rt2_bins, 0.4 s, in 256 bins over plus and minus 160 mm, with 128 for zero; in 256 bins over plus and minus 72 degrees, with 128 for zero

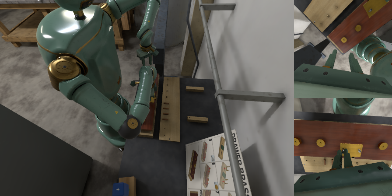R 355 -80 105, -1 -1 -100, -29 96 -1, 8. L 316 138 182, 0 0 -100, -79 -61 0, 38. Base. Camera 451 -567 811, -13 56 -82, 99 14 -6

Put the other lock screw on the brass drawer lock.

0 128 128 120 127 127 128 255 128 128 128 128 128 128 166 128 128 128
